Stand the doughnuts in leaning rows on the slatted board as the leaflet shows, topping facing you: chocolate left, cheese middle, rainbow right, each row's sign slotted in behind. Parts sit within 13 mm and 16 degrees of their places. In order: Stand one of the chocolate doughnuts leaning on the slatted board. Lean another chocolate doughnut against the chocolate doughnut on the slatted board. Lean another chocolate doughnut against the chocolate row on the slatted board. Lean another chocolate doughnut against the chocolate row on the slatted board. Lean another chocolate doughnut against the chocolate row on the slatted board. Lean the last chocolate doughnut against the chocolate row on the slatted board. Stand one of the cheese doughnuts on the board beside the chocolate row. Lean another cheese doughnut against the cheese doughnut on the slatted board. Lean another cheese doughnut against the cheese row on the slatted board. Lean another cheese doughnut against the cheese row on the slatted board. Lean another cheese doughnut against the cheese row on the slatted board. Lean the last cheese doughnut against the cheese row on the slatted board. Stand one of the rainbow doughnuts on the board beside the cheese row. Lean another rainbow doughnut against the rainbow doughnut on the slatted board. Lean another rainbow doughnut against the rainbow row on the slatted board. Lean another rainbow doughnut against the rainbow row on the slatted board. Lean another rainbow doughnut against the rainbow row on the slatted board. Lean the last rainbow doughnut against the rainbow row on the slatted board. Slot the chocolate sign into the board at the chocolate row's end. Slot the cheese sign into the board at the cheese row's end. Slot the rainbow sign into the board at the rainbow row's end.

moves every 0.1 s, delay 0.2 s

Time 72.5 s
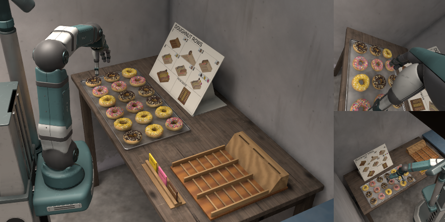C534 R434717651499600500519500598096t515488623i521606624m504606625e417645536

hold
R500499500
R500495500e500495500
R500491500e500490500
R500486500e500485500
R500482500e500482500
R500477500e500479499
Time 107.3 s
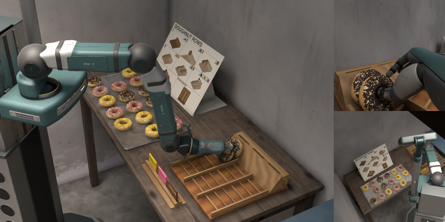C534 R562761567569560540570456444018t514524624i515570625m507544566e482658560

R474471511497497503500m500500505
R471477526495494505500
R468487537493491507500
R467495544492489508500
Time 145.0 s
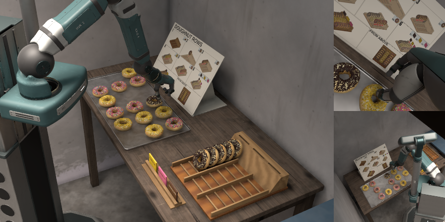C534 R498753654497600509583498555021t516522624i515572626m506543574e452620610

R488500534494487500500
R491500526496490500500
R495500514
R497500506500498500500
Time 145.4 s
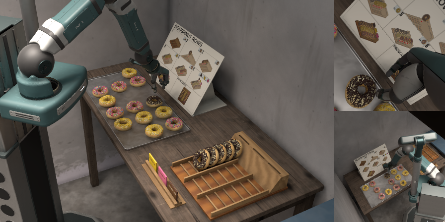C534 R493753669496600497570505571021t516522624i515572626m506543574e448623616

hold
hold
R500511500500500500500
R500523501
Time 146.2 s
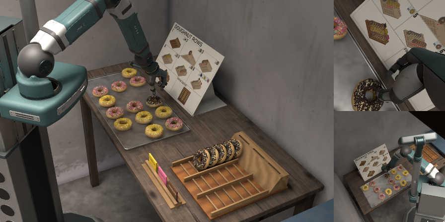C534 R492765672496600496567506574021t516522624i515572626m506543574e450633620

R500511500
hold
hold
Rt500505500i500494500
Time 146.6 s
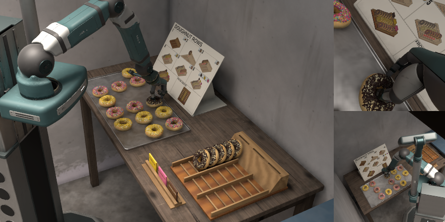C534 R493771672496600496567505574021t516522624i515572626m506543574e451638621

hold
Ri500494500
Rt499500500i500498500
Rt499503499i500495498m500500499
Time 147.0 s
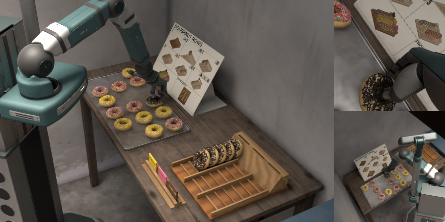C534 R493771672496600496567505574015t516525625i515568626m506543574e451638621

Rt500506499i501492498m500500497
R500498499i501493498
R500488499t501507499m500500497
R501476496501501500500m500500497
R504466487503505500500m500500497
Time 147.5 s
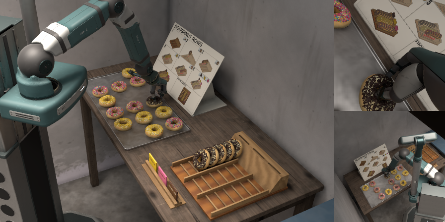C534 R493770672496600496567505574014t515525624i516566625m507543572e451636621

R507464476504509500500m500500497
R510473466506513500500
R512484459508515500500m500500497
R513493456508517500500
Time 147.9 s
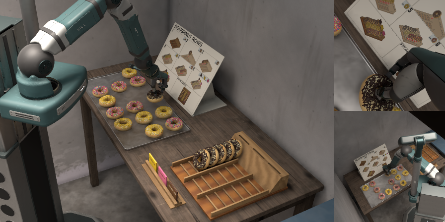C534 R495757665497600501574501568014t516526625i516565625m507543568e450624614

R514496456508517500500
R514498456508517500500i500495499m500501498
R513499456508517499500
R513499456509517499500
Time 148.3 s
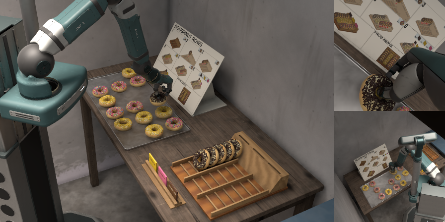C534 R500753646499599516589494545014t516526625i516565625m507544565e455620605

R514499457509517499500
R513499457508516499500
R513499456508516498500
R512499456509517498500
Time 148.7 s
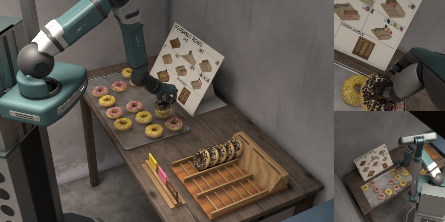C534 R505753632505596527596489524014t516526624i515566625m507544564e461620597

R512499457509517498500
R512499457509517497500
R512499457509516497500
R512499457509516497500
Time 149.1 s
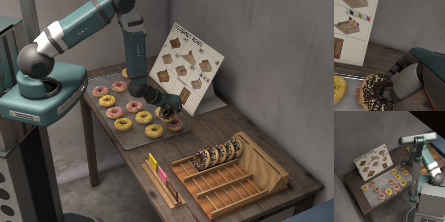C534 R510752615515592537599485499014t516526624i515566625m507544564e466622588

R512500457509516497500t501507498i501494499
R512499456509516496500
R513499456509516496500
R512499456509516495500
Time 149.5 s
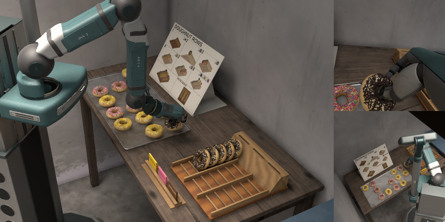C534 R516751598528586544595482474013t516527624i515566625m507544564e471626578

R512499456509516495500
R512500455509516495500
R513500455510516494500
R512500454510516494500
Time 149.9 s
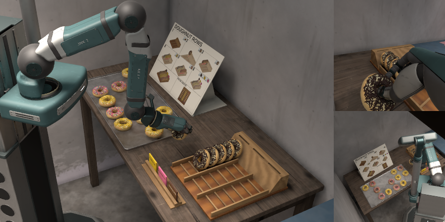C534 R521751581544577546585481451013t516527624i515566625m507544564e475630567

R512501455509515494500
R511504456508514493500t500505499
R510507459508512493500t500506499
R508510468506510495500t500505499m500500501
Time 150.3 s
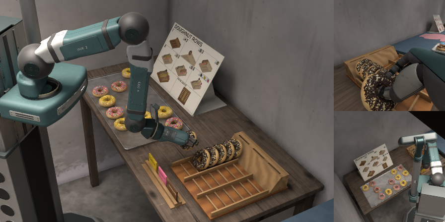C534 R527751563560566545571483431013t516527624i515566625m507544564e477636555

R506511477504507497500t501506499
R503508487502504498500t501505499
Rt500504499i500496499m500500501
Rm500500502
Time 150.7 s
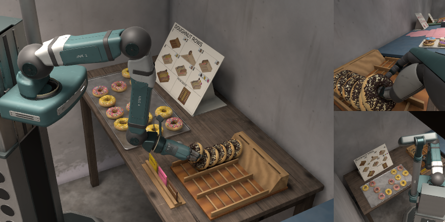C534 R531755551570558542560485421013t515527624i515565625m507544565e478643549

hold
R499501499t501504499m500500502
R499506499
R498511499
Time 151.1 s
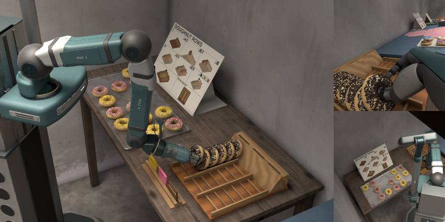C534 R531755550570558542560485421013t515527624i515566625m507544567e478643549

R498514499
R498515499
R499514499
R498512500
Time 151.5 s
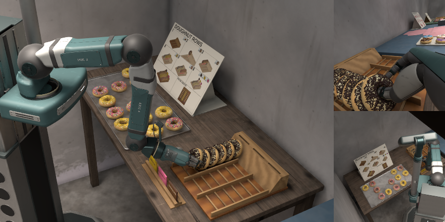C534 R530760550570558542560485421013t515527624i515566625m507544567e479649548

R499507500
R499502500500500501500
hold
hold
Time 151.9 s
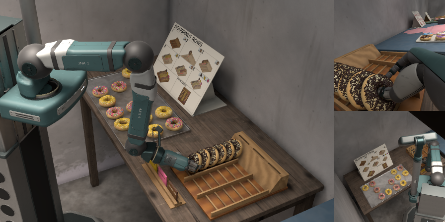C534 R530763550570558542560485421013t515527624i515566625m507544567e480652548

Rt500503500i500497500
R500500500t500501500i500499500
Rt500499500i500501500
Rt500497500i500503500
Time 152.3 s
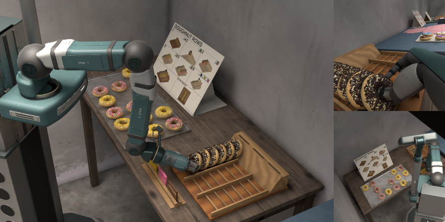C534 R530763550570559542560485421014t515526624i515566626m507544567e480651548

Rt500496500i500504500
hold
Rt500499500i500503500m500500502
Rm500499504
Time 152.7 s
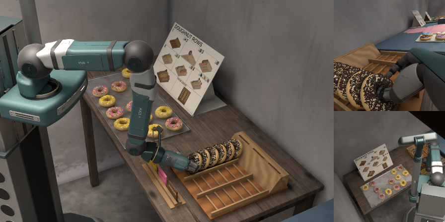C534 R530763550570559542560485421018t515523624i515569626m507544568e480651548

R499499499m500499505
R493494496500501500500
R485486494t500499500
R479476499498500502500m499500502
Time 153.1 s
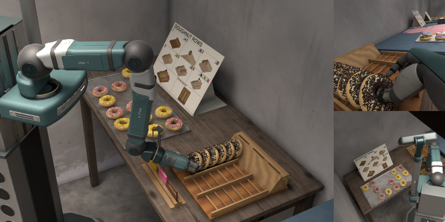C534 R528762549570559541559485421020t515523624i515572626m507543573e480651548

R478469508496497504500
R479474521493492506500
R481483531491489508500
R484492536490486509500
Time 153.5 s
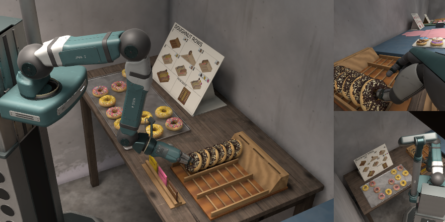C534 R518751554563566540565483426020t515522624i515572626m506543574e477638549

R485496536490486508500
R485499536490485508500
R485500536491485508500
R485500535491485507500
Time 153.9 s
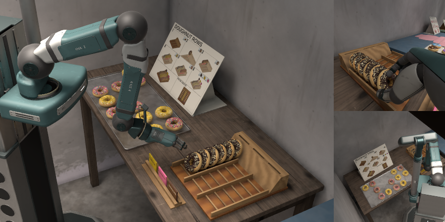C534 R512750566549577541579482441020t515522624i515572626m506543574e475629559

R484500534491485507500
R483500533490484506500
R481500533491484506500
R480500532491484506500
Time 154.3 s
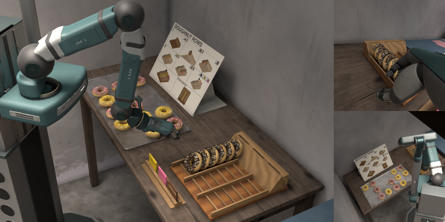C534 R505751579532587538591484462020t515522624i515572626m506543574e472624568

R479500531491484506500
R479500530491484505500
R479501530492484505500
R478501530492483504500
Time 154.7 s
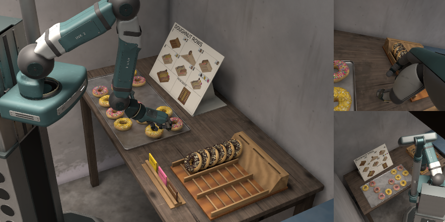C534 R495751593515594531599488489020t515522624i515572626m506543574e467619577

R477500529492483504500
R477500528492483504500
R477500527492483504500
R476501527492483503500
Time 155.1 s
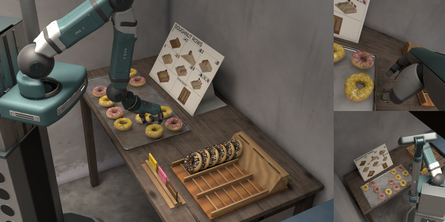C534 R485752604504598521599493514020t515522624i515572626m506543574e462616586

R476501527493483503500
R476501526493483503500
R476501526493482502500
R476501525493482502500
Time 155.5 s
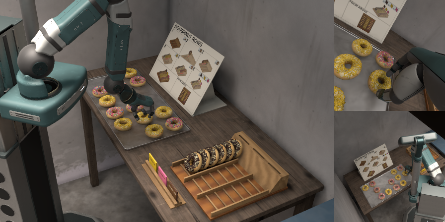C534 R475753613496599510593500538020t515522624i515572626m506543574e456613595

R476500525493483502500
R477500524493483502500
R478501522494484502500
R481501518495487501500
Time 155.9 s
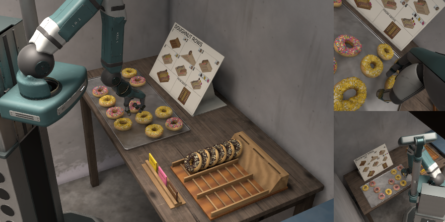C534 R466753622493600498580507559020t515522624i515572626m506543574e449610602

R485500514497490501500
R491500509498495501500
R496500504
R499500501500500500500
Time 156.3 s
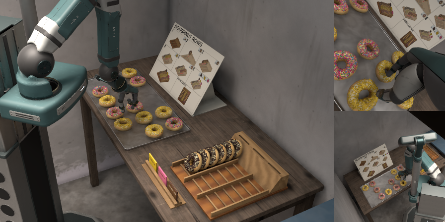C534 R461753627492599493573511568020t515522624i515572626m506543574e445610606

hold
R499502500
R499511501
R500522501
R500531501
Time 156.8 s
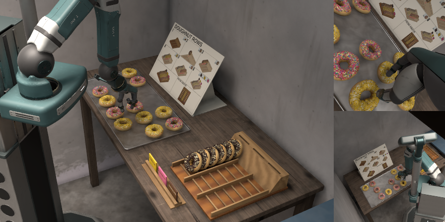C534 R461754627492599493573511568020t515522624i515572626m506543574e446611607

R500534501
R499529500
R500521500
R500511500
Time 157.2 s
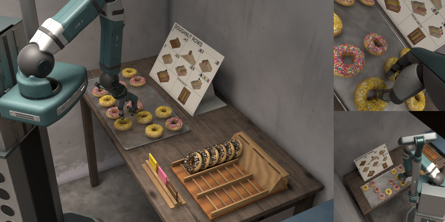C534 R461766627492599493572511568020t515522624i515572626m506543574e451624613

hold
hold
hold
Rt500505500i500493499
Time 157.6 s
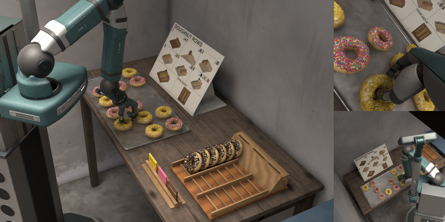C534 R461770627492599493573511568020t515522624i515572626m506543574e453627614

hold
Ri500494500
Rt500504500i500498500
Rt500502499i500497499m500501500
Rt500505499i501494498m500500497
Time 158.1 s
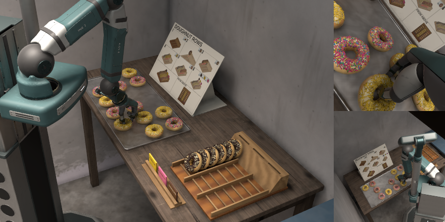C534 R461770627492599493573511568014t515526624i515567626m506543574e453627614

R500494500
R501482499t501506499i501494499m500500497
R506469496501503499500m500500497
R513461490503508499500m500500497
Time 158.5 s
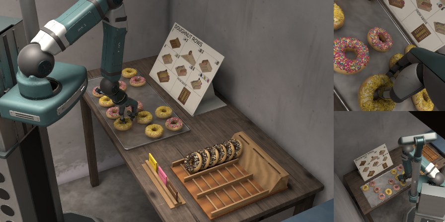C534 R461766627492599493573510568013t515526624i516566625m506543571e451624613

R521462485504512500500t500507499m500500497
R527469481505515500500
R531479479506517499500m500500497
R532486478506518499500
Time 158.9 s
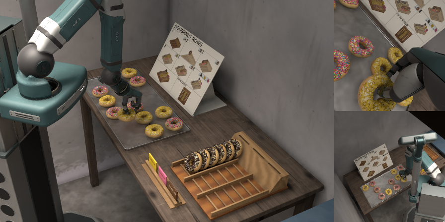C534 R469753622493600500582506556013t515527624i516566625m506543568e449610602

R533491477506518499500
R534494476506517498500i500494499m500501498
R534496475507517497500
R534497475507517497500
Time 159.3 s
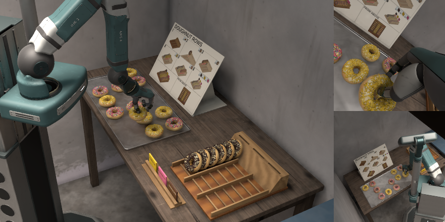C534 R484748613496599512595500531012t515527624i515565625m506544565e453608592

R535497474507518497500
R537497473507517497500
R537496473507517497500
R537496473508517497500
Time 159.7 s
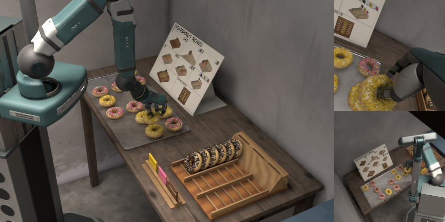C534 R497747605503598521599495510012t515527624i515565625m506544564e459610584

R538496472508517496500
R540497471508516495500
R541497470508516495500
R542496470509516495500
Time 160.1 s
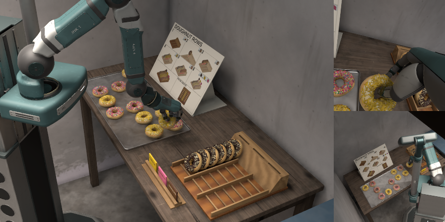C534 R513745595514594531598490485012t515528624i515565625m506544564e463613576

R542496469509516495500
R543496468509515494500t501507498i501493498
R544496468510515494500
R545496468510515493500
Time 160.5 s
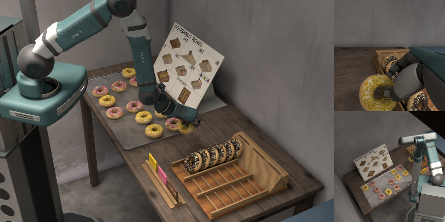C534 R533743581530587539590487459012t515528624i515565625m506544564e467617568

R544496468510514493500
R544496468509513493500
R544497468509512493500
R544499468510512493500
